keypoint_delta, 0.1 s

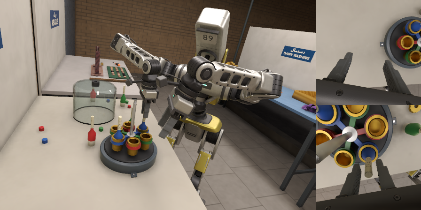R 2 378 787, 0 100 0, -28 0 96, 30. L 63 294 527, -34 94 -1, -3 0 100, 60. Base. Camera 571, 6 39 92, 99 -16 0

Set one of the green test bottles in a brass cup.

R500486500 L500500501 B500500500
